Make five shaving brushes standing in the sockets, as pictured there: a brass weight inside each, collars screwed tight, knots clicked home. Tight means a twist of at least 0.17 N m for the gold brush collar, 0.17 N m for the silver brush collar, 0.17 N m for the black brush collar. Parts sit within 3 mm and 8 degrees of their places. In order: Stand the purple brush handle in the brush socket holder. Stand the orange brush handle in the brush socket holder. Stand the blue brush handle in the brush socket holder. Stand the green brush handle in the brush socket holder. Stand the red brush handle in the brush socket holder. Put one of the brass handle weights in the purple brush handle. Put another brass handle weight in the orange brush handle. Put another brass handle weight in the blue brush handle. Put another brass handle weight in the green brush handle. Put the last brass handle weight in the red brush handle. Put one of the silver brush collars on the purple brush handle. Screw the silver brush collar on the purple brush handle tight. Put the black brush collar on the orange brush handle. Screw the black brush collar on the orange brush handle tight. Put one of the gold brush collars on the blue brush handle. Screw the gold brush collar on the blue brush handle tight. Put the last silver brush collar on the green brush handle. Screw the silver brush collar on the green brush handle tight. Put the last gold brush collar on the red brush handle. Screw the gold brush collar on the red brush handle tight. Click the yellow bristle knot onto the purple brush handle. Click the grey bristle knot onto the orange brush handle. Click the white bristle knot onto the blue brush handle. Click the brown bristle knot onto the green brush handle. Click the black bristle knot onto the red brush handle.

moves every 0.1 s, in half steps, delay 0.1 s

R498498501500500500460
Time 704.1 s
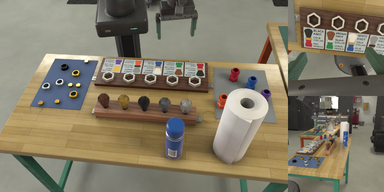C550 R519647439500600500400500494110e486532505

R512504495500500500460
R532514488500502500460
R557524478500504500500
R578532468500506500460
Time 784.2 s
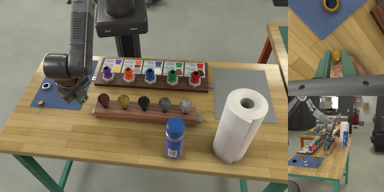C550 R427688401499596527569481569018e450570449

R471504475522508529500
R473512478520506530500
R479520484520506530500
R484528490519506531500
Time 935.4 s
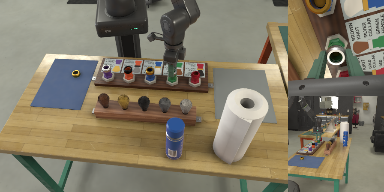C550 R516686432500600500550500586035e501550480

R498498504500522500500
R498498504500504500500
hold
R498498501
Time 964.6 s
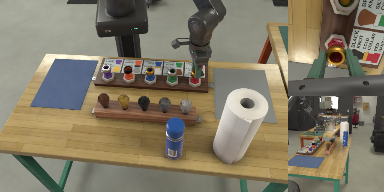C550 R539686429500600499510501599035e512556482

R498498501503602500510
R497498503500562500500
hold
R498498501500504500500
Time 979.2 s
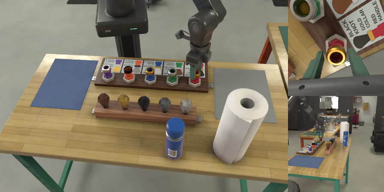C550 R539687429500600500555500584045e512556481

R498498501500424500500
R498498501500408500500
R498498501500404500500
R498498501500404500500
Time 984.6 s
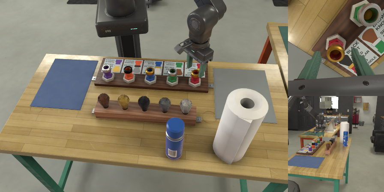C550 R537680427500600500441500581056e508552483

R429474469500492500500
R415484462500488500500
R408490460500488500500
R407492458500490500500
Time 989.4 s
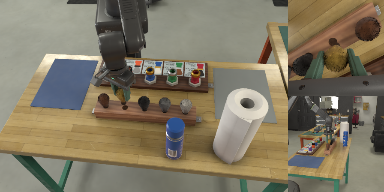C550 R467677397500600500417500556041e472555463

R465478579500478500500
R462486588500478500500
R461490590501476502500
R461490590501476502500
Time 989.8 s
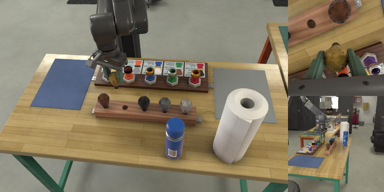C550 R460673414500600500409501541041e468545473

R461490590500476500500
R463492589500476500500
R465494582501478502500
R472496566501482502500
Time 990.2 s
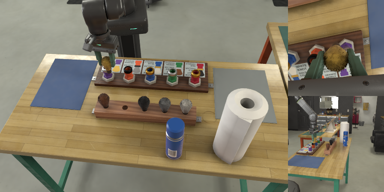C550 R451671434500600499403500524041e463537484

R481498545500488500500
R491498523
hold
hold
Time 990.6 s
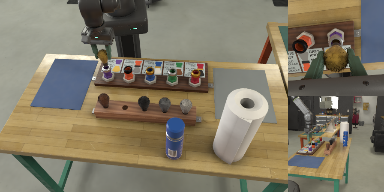C550 R447671442500600500401500517041e461534490

R500500500
hold
hold
R500514500
R500528500
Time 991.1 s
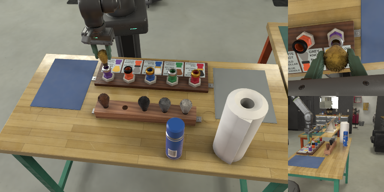C550 R447671442500600500401500517041e461535489

R500532500
R501530502
R500524503
R500520503
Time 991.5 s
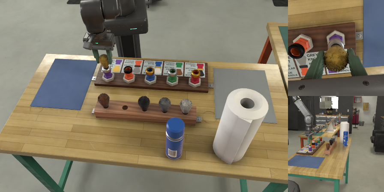C550 R447678442500600500401500517041e461538483

R500524503
R500530503
R500532503
hold
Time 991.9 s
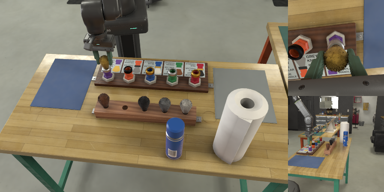C550 R447678442500600499401500517041e462538482

hold
R500520503
R500510503
R500498503
R500490503
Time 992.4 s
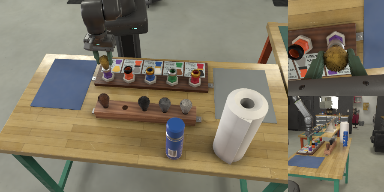C550 R447678442500600499401500517041e461538483

R500488503
hold
R500496503
hold
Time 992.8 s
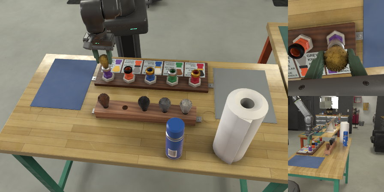C550 R447677442500600499401500517041e461537484

hold
R501504502
R501508502
R500506503
R500504503500498500515
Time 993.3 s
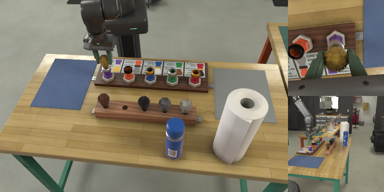C550 R447678442500600500401500517041e461538483

hold
hold
hold
hold
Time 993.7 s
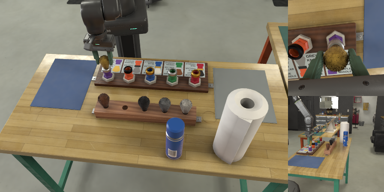C550 R447678442500600500401500516056e461538483

hold
R501496502
R501474502
R502452499500502500500
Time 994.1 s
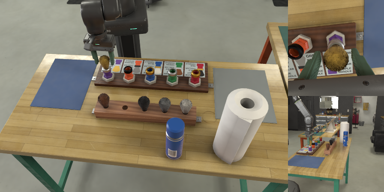C550 R448676442500600500401500516056e461537485

R508440494500504500500
R520440483500506500500
R543462464500512500500
R563488444500516500500
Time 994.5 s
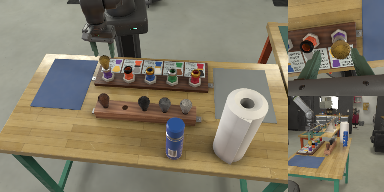C550 R452665437500600500402500522056e463533493

R575506434502518499500
R578510428502520499500
R578512428500520500500
R580510430497520500500
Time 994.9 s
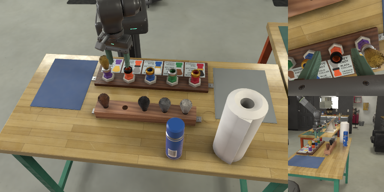C550 R467666424500600501406500534056e469537485

R580510430499520498500
R580510430499520498500
R578512428499520498500
R577510430499520498500
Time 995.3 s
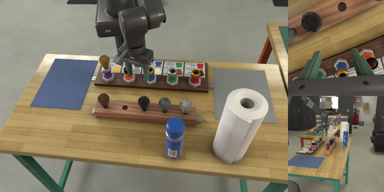C550 R488669406500600500413500550056e481547473

R577510430499520498500
R573510435499520498500
R560508450500516500500
R540504464500510500500
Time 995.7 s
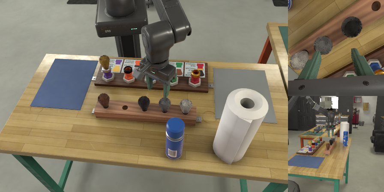C550 R504672392500600501421499562056e490558465

R519500482
hold
hold
hold
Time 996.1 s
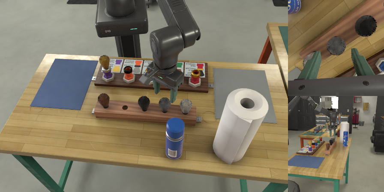C550 R506672389500600501423500563056e491560463

hold
hold
hold
R497498503
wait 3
R498518501
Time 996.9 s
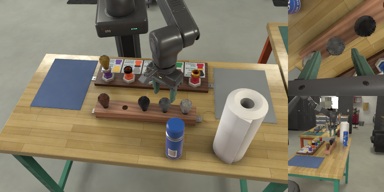C550 R506672389500600500423500563056e491560464

R500540500
R500550500
R498550501
R498538501
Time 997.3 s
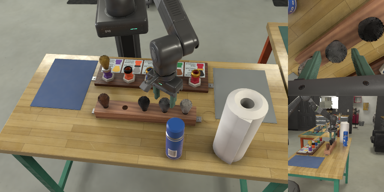C550 R506682389500600501422500563056e493565460

R500524503499500498479
R500510503
R497504503
hold
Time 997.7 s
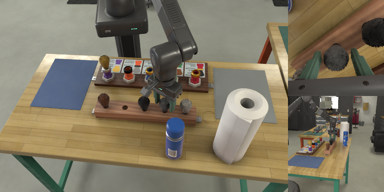C550 R506686389501600500422500563044e493566459

hold
hold
R498500501498500501491
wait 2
R498476504
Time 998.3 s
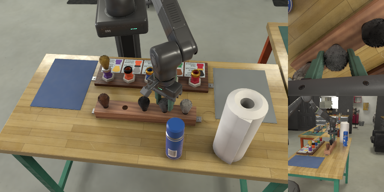C550 R506686389500600500422500563041e493566459

R494452508500498500500
R481444527500492500500
R466452547500484500500
R452466567500478500500
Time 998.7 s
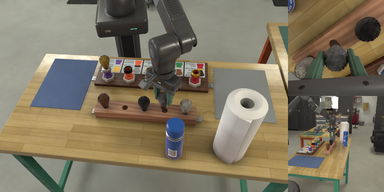C550 R503677393500600499420501560041e490557465

R442480583503476500500
R437488590503474500500
R436490588500474500500
R436490588500474500500
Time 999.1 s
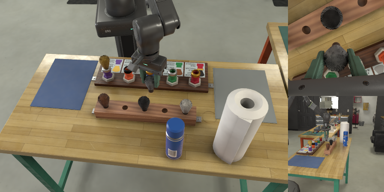C550 R492673408500600500411500546041e484548473

R437490590501474502500
R437492590501474502500
R439492586500476500500
R450494568500482500500
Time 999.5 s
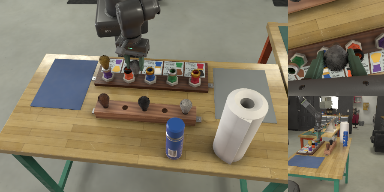C550 R478671428500600500404500527041e476539484

R468498548501486502500
R484500524
hold
hold
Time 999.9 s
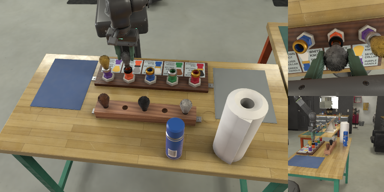C550 R470671438500600500401500516041e472535490

hold
R500498503
hold
R501506502
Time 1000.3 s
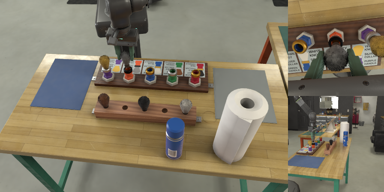C550 R470671438500600500401500516041e472535490

R501520502
R501530502
R500532503
R498528501
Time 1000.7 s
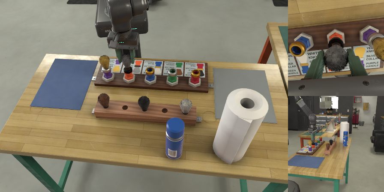C550 R471676439500600501401500516041e474538485

R498522501
R500520503
R500528503
R500532503
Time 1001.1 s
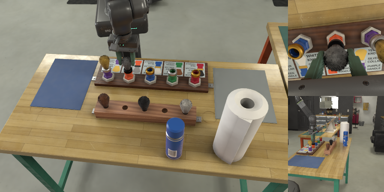C550 R470678438500600500401500516041e474539483

hold
R498524501
R498514501
R500502503
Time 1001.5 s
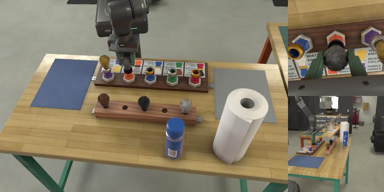C550 R471678438500600500401500516041e474539484

R500492503500500500500
R500486503
hold
hold
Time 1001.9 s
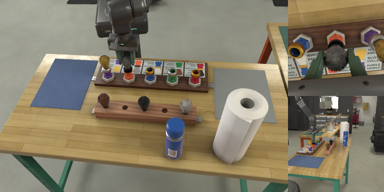C550 R471676438500600500401500516041e474538485

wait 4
R501498502
hold
hold
hold
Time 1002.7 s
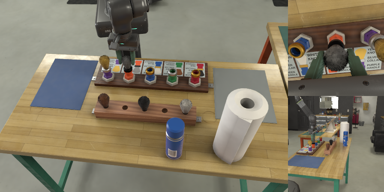C550 R471676438500600500401500516041e474538485

R500504503
R500510503
R500508503
R501504502500500500515
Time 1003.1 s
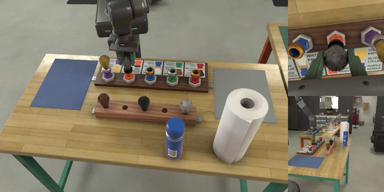C550 R471678438500600500401500516041e474538484

hold
hold
hold
hold
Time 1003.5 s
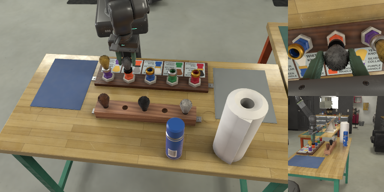C550 R471678438500600500401500516056e475539484

R498500501
R498496501
R498476501
R501454502
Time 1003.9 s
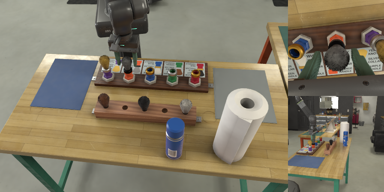C550 R471676438500600500401500516056e474538485

R507440496
R518440484
R536460465
R554486446
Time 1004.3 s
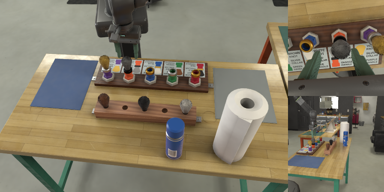C550 R475665434500600500401500516056e473534492

R568504435
R572510431
R574510430
R574510430
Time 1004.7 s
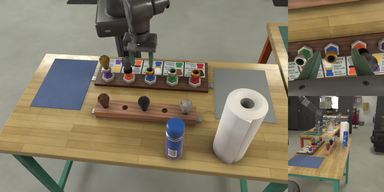C550 R491666419500600500401500516056e482541483

R574510430
R572512431
R572512431
R571510429
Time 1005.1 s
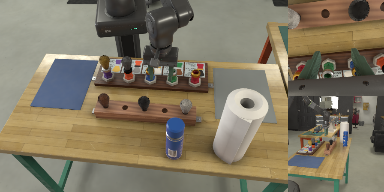C550 R508669403499600500401499516056e491551473

R571510429
R568510435
R554508449
R537504466
